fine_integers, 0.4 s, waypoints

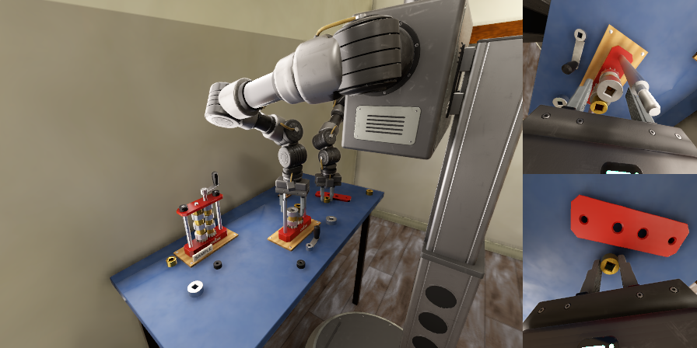R 354 -249 18, 0 0 -100, -78 -63 0, 30. L 342 60 104, 0 0 -100, 96 29 0, 61. Base. Camera -82 706 553, 61 -70 -37, -76 -65 -5
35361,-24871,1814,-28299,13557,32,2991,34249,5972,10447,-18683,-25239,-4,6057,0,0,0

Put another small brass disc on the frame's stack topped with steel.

36327,-20870,6116,-28294,13562,15,1986,34256,8833,14467,-19391,-24699,-7,6057,-10,0,2
